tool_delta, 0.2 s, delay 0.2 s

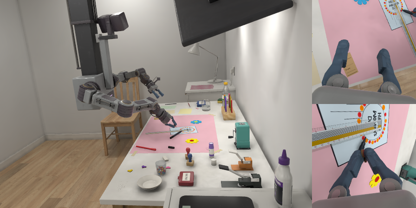R 69 555 1614, 66 73 15, 72 -68 16, 2. L -9 416 1931, 58 71 -40, -56 0 -83, 50. Base. Camera 612, -2 24 97, 100 9 0

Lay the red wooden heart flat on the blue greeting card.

R558524548500502497498 L500500500500500500500 B500500500
